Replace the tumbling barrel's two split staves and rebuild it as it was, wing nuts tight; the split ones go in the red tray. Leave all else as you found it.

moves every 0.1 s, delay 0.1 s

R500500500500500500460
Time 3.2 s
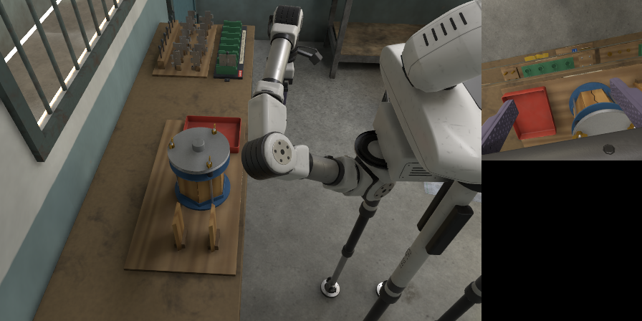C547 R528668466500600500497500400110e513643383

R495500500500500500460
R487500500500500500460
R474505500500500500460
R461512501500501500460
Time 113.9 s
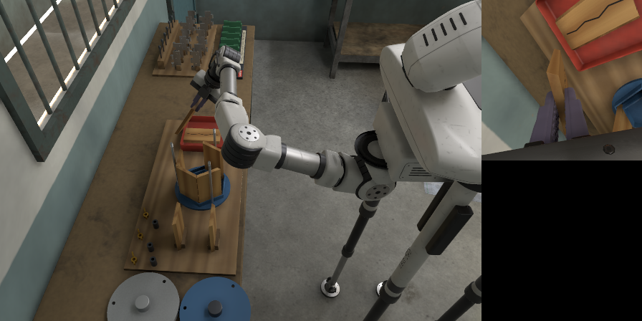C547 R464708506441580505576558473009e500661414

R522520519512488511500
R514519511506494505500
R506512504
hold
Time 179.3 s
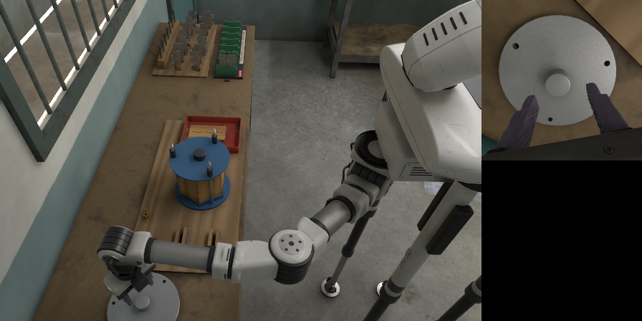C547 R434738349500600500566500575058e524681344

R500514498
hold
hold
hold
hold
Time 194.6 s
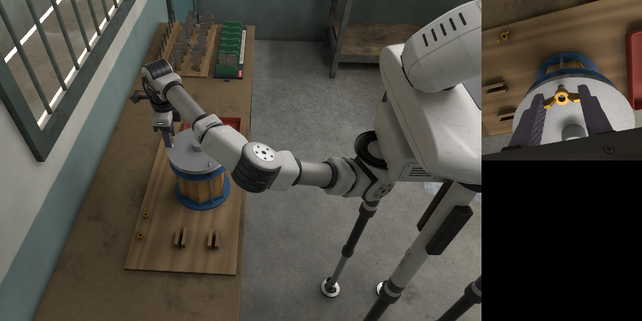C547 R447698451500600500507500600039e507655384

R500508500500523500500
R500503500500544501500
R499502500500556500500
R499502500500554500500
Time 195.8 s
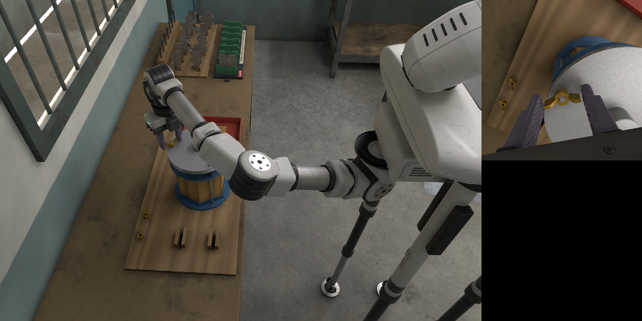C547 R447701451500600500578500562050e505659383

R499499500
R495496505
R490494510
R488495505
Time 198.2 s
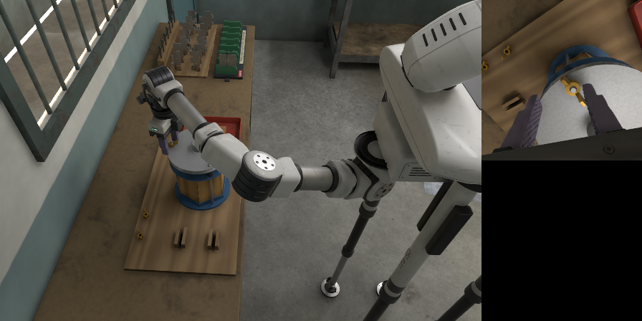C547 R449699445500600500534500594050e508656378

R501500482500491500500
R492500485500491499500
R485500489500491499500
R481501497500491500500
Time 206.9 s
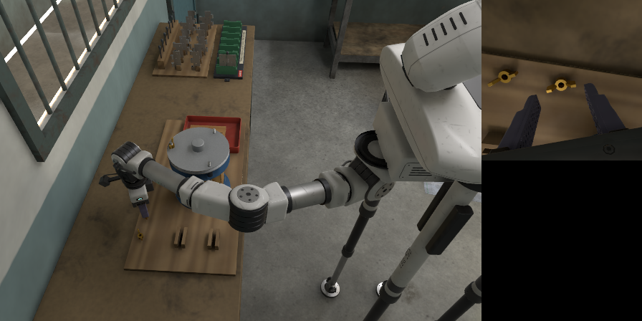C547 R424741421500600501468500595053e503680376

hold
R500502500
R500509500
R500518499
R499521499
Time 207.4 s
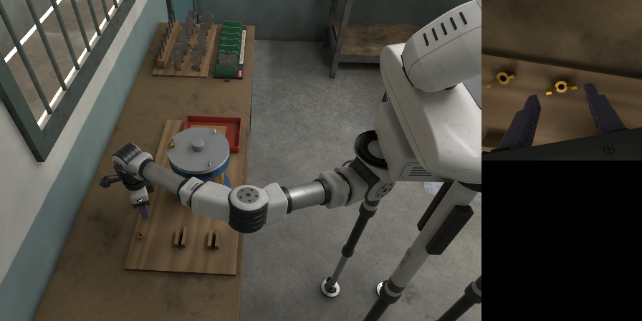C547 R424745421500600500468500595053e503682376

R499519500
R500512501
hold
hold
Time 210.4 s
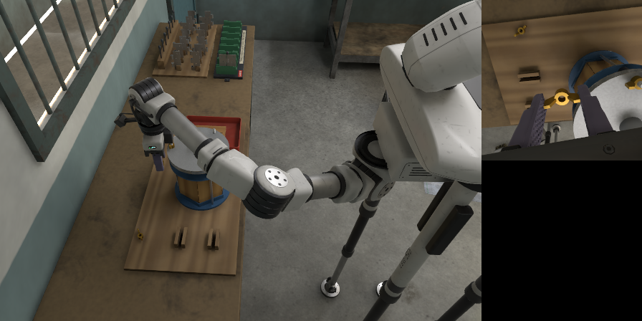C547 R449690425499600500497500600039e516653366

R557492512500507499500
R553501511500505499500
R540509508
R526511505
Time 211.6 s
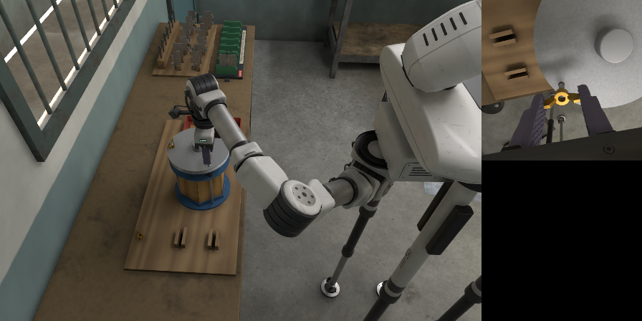C547 R477696431500600500506500600039e524653355

R500514500
R500512500500504501500
R500508500500523500500
R499503500500544500500
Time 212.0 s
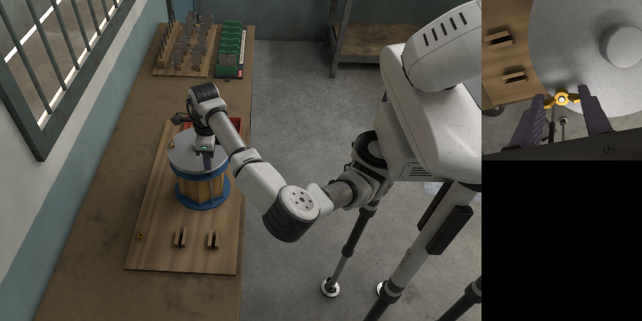C547 R477700431500600500519500598039e523656354

R499503500500556499500
R499503500500555499500e490524499
R499503500500536500500
hold
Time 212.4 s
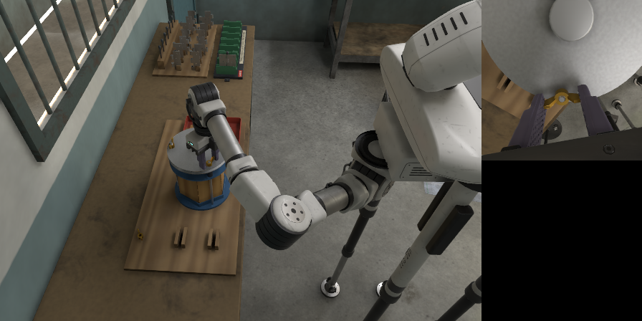C547 R477700431500600500577500564039e519663354

hold
hold
R499503500500500500511
hold
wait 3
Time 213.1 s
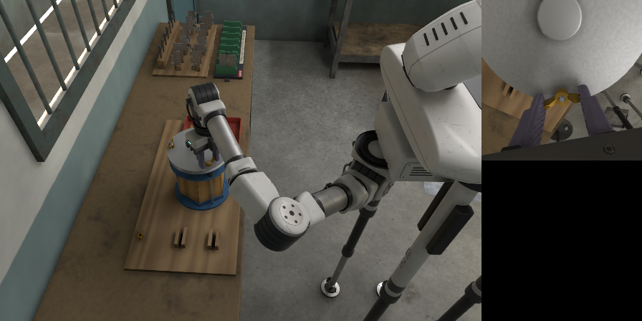C547 R477701431500600500578500562050e519664354

hold
R498497503
R492494509
R488494507
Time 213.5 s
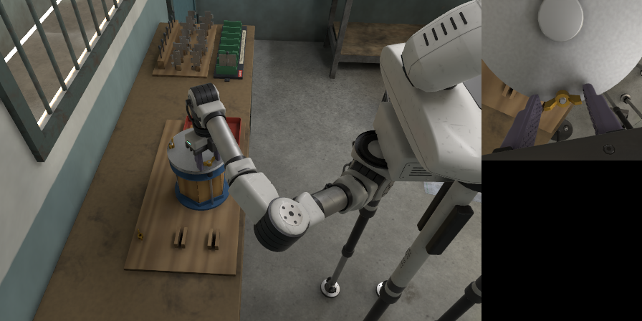C547 R476701432500600500578500562050e518663356

R486497498
R493499490500499500500
R506500486500496500500
R514500484500494500500
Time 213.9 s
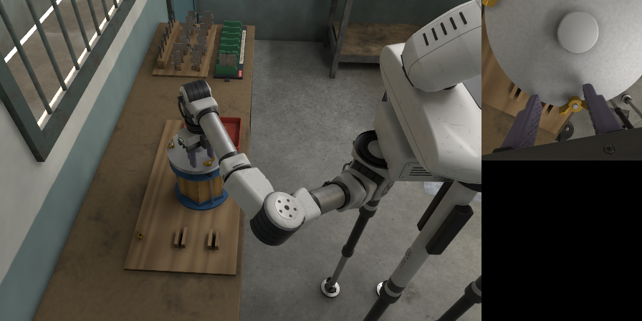C547 R472699431500600500577500563050e519663355

R514500480500492500500
R507500479500491500500
R498500481500491500500
R491501487500491499500
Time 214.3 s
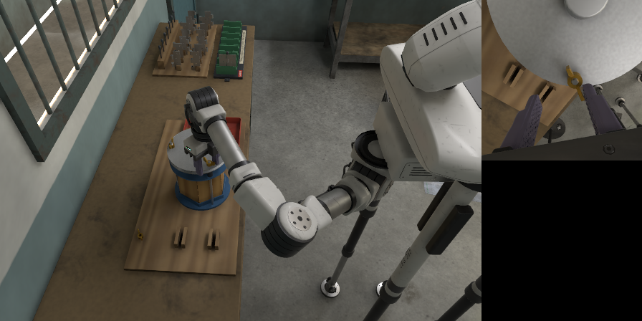C547 R477699423500600500569500572050e524663349

R485500492500491500500
R482500500500491500500
R482500508499491500500
R487501514499491500500
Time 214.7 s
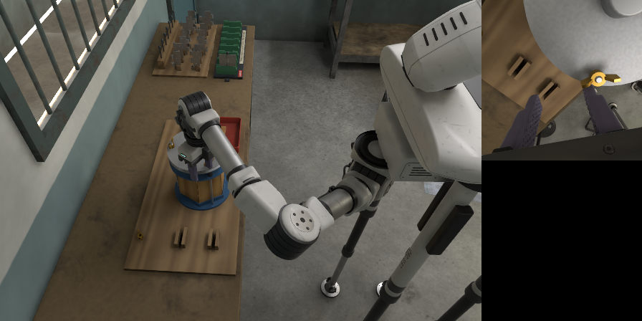C547 R471699421500600500560499580050e522662351

R493501518500491501500
R502500516500491501500
R511499513500491501500
R517500508501491500500
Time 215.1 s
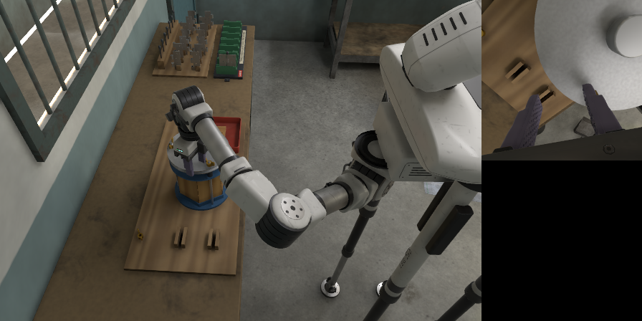C547 R469700427500600499549501587049e520660355

R522500502501491500500
R523500493500491500500
R521500488500491500500
R515500484500491499500
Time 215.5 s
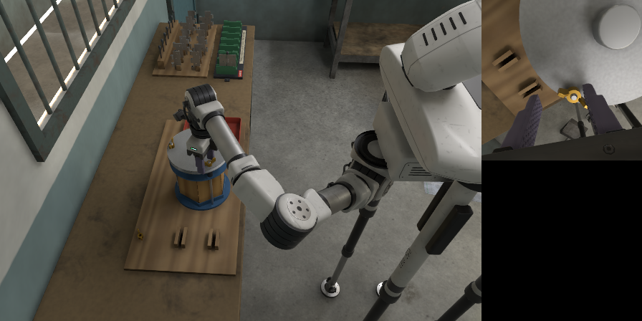C547 R478700427499600500537501593050e525658350

R506500482500491499500
R496500483500491499500
R488500487500491500500
R483500493500491500500
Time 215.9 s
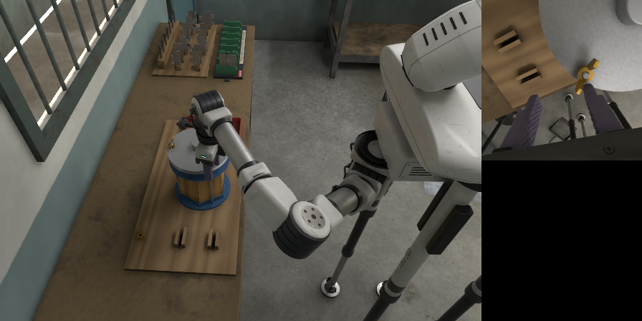C547 R479700421500600500524500597050e529658347

R481500500499491500500
R482500507499491500500
R487501513500491500500
R496500516500491501500
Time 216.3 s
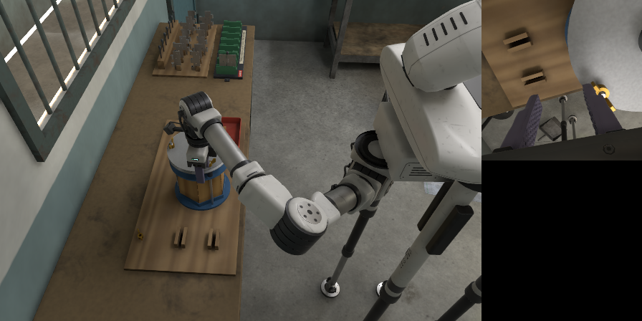C547 R472700421501600500512500599050e525657351

R505500516500491501500
R513500514500491501500
R520500511501491500500
R524500504501491500500
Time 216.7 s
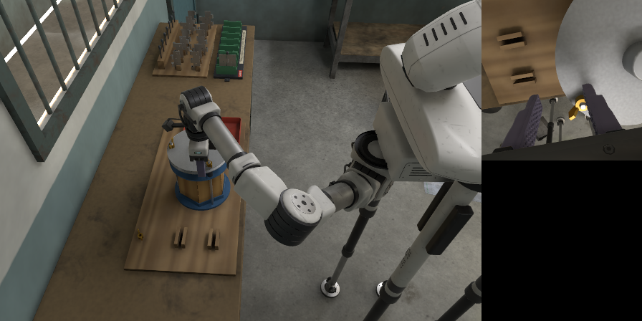C547 R475700427500600499498500600049e525654353

R525500498500491500500e512498489
R519500491500491500500
R511500486500491500500
R502500484500491499500
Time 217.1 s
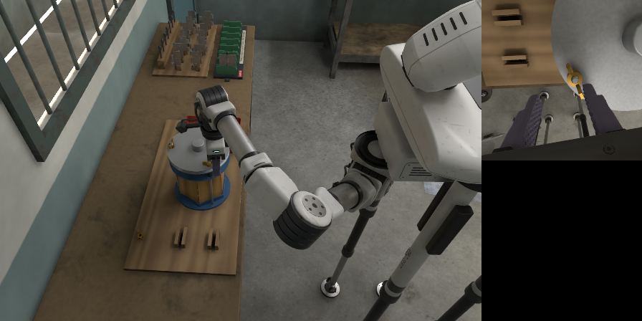C547 R483700426499600500485500599051e530653348

R494500483500491499500
R486500486500491500500
R481501492499491500500
R481501500499491500500
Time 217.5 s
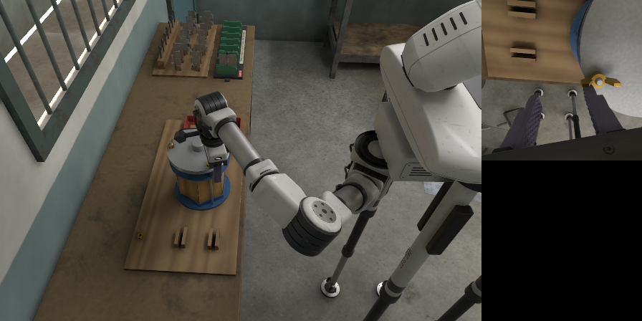C547 R481700420500600501473500596050e532653347

R484500508500491500500
R491500513500490501500e489500511
R498500517500490501500e487507509
R506501519500491501500e489508506
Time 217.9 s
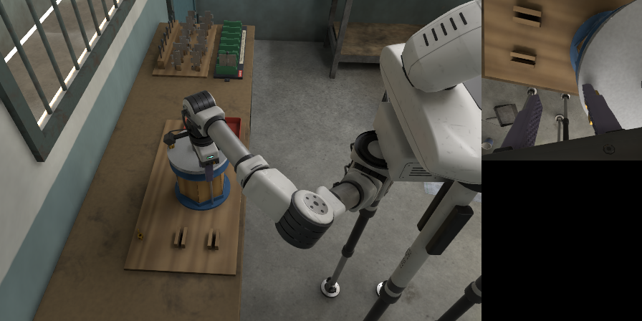C547 R476700423500600500460500592049e527654351

R514501518500491501500e495501504
R520500513500491500500
R523499507501492500500
R521500499501492500500
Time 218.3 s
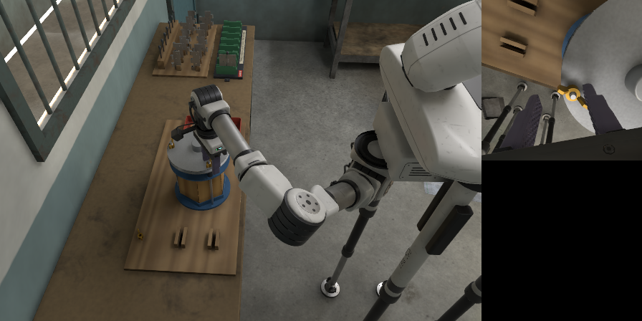C547 R481700429500600499448500585050e527653351

R516500492500491500500e511501489
R508500486500491499500e506511488
R501500482500491499500e503515489
R493501482500491499500
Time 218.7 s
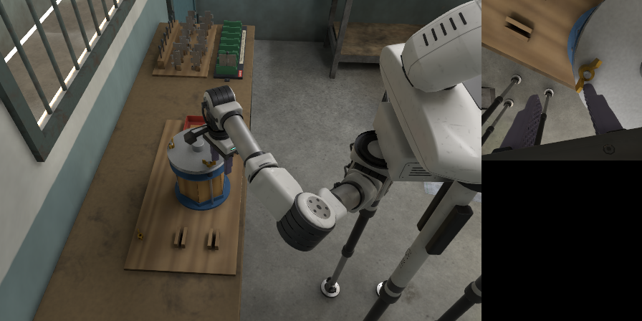C547 R487700426500600500438500578050e530656347

R486501486500491500500
R482501492499491500500
R482500500499491500500
R487500509500491500500
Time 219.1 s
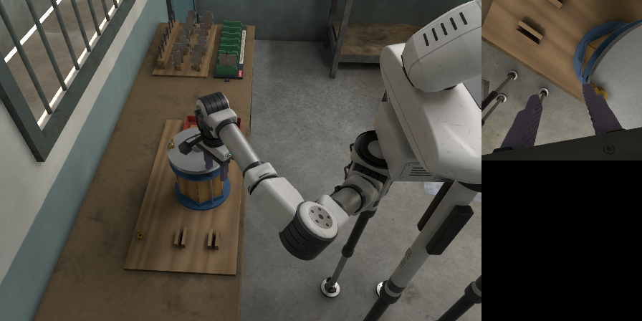C547 R481701421500600500428500570050e530656347

R492500516500490501500
R493500517500492501500
R490500515
R491501511
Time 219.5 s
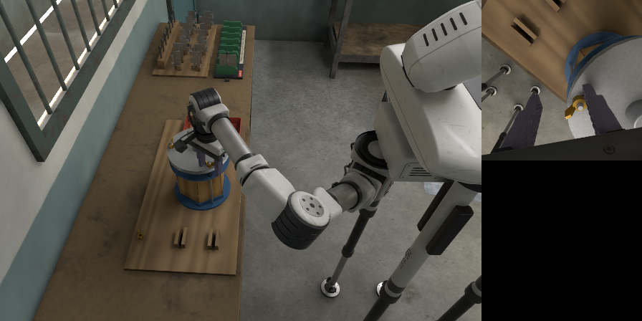C547 R478700427500600500421500561050e526654352

R497502509
R503502508
R505502507
R504502504
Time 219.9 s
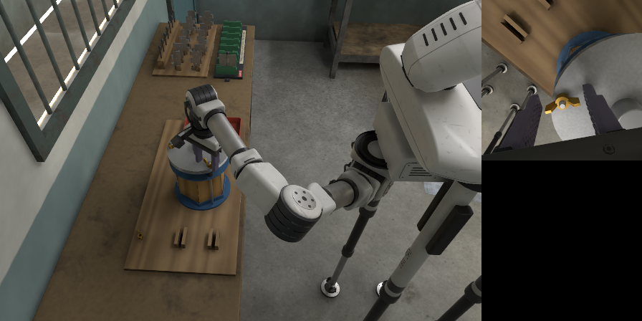C547 R477701430500600500421500561050e524653354

hold
hold
R500500500500500500460
R500500500500500500460
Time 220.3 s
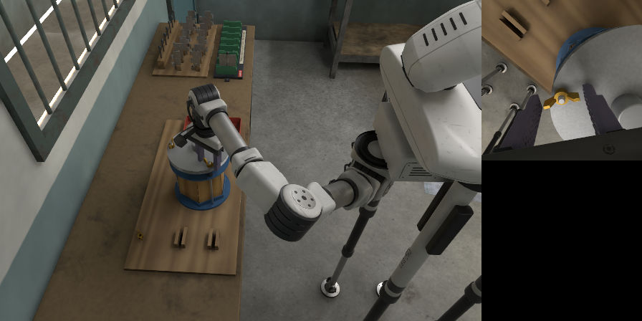C547 R477702431500600500421500561050e524653354

R500500500500500500460
R500500500500500500460
R499500500500504500490
R499500500500523500490
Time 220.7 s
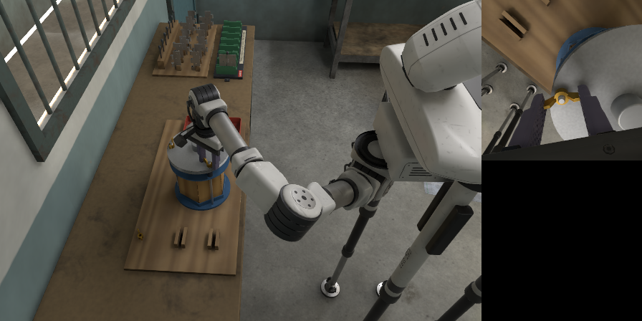C547 R477702431500600500422500562039e524654354

R499500500500544499490e491519499
R499500500500556499500
R499500500500558500500
R499500500500558500500e495510500
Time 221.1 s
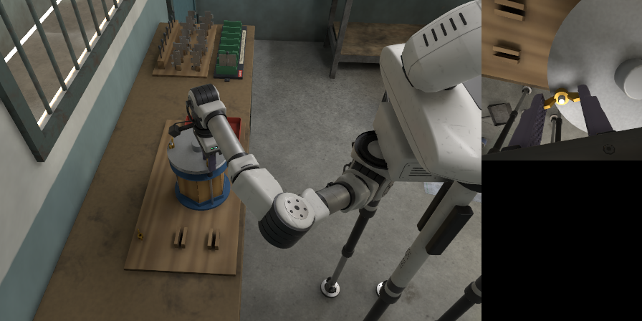C547 R477702431500600500481500598039e521661354

R499500500500554500500e498504500
R499500500500536500500
R500500500
hold
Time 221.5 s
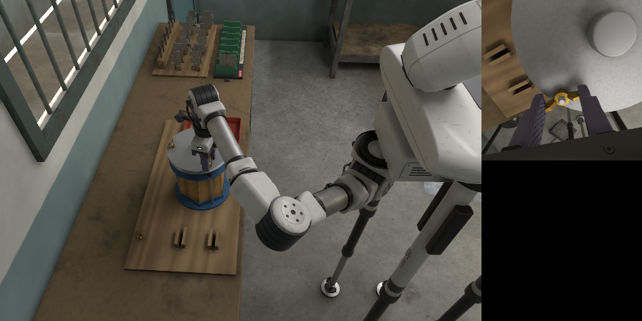C547 R477702431500600500532500595039e520663354

R501500500500501500500
hold
hold
R500501500
R500502500500500500515
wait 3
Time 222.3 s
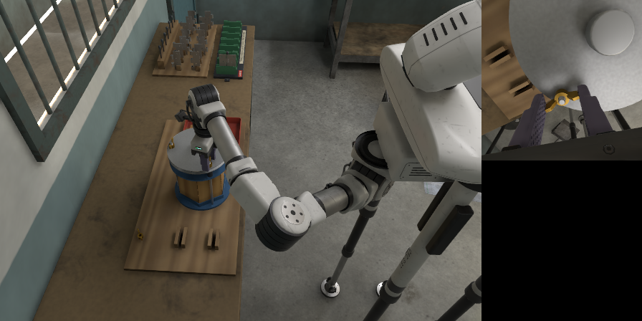C547 R477702431500600500533500594049e520663354

hold
hold
R500489500
R499478499
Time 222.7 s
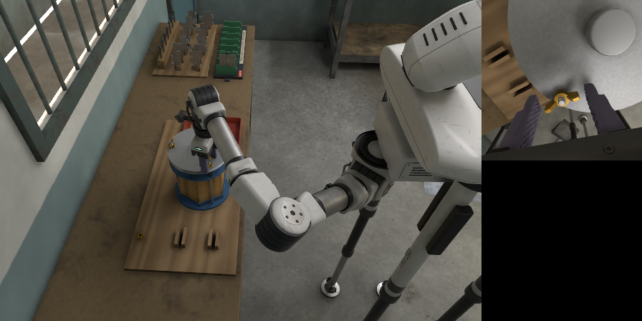C547 R477701431500600500533500594053e520662354

R493475495
R483480490500499500500
R469484483500496500500
R457487477500492500500
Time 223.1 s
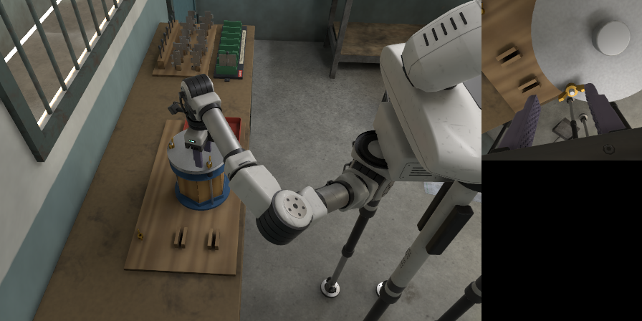C547 R470692427500600500531500595053e520659356

R450491473500488500500
R448498472500485500500
R448508471499483500500
R449517472499481500500
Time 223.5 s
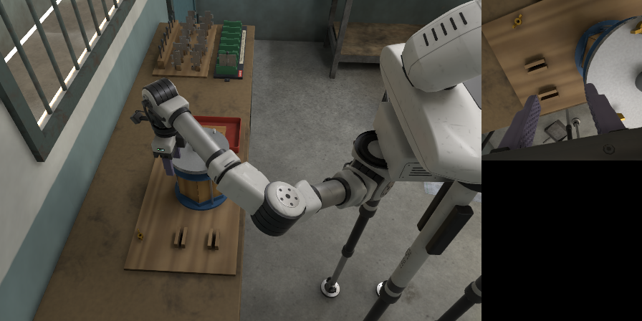C547 R449690416501600500511500599053e516658362

R452527474500479501500
R457536477500478501500
R464546481499479501500
R470552484499480501500
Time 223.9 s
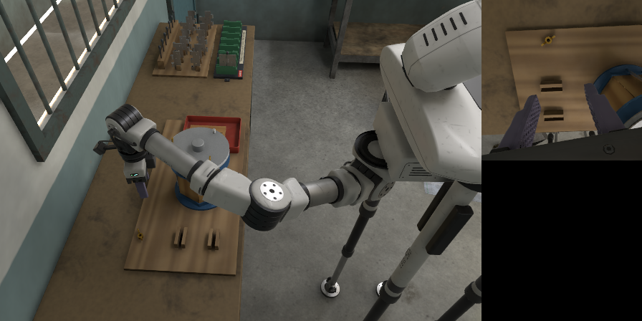C547 R431704406501600500481500598053e510665367

R477557488499482501500
R484559491500484501500
R489559495500487501500
R493555496500491500500
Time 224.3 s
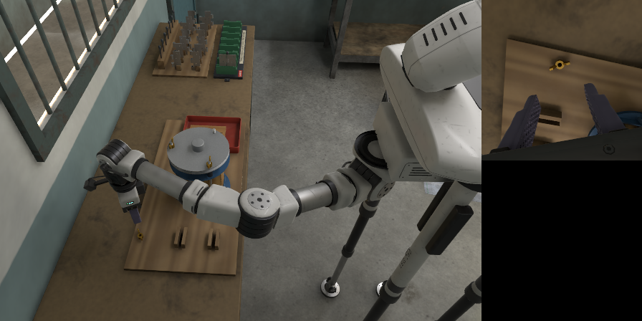C547 R423728402500600500459500591053e507677368

R497543499500495500500
R499530500
R500515500
hold
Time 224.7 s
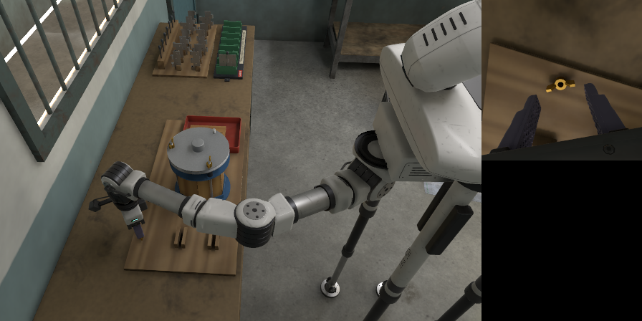C547 R422741402500600501455500589053e506683368

hold
hold
R500508500
R500517500
R501522500499499500500
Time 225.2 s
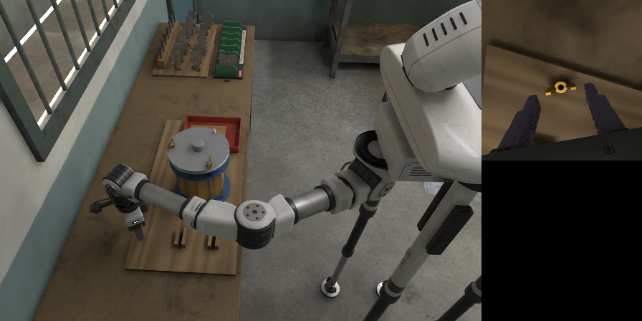C547 R422745401500600500455500589053e506685367

R501519500
R500511500
hold
hold
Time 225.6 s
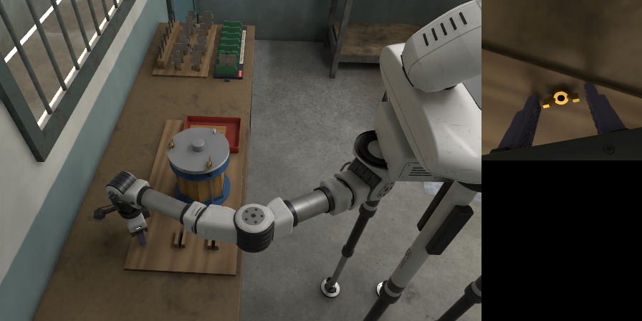C547 R423750401500600500454500589053e506687367

R500500500500500500460
R500500500500500500460
R500500500500500500460
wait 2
R500500500500500500460
R500500500500500500490
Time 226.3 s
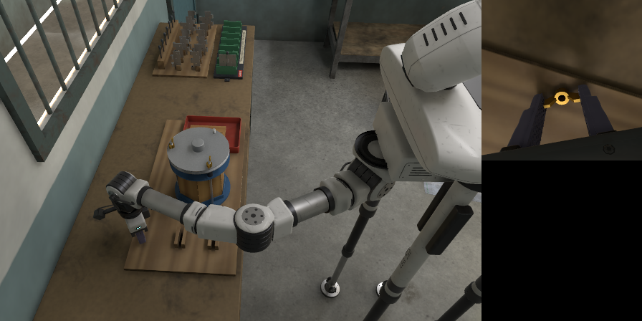C547 R423750401500600500454500589039e506687367

R500500500500500500490
R500500500500500500490
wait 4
R500488500
R501475500
R502458502500501500500
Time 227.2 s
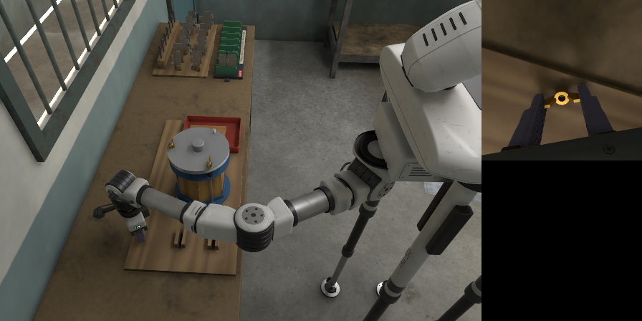C547 R423745401500600500454500589039e506685367

R504447504501503500500
R507440509501505500500
R511440513500506500500
R515442518500508500500
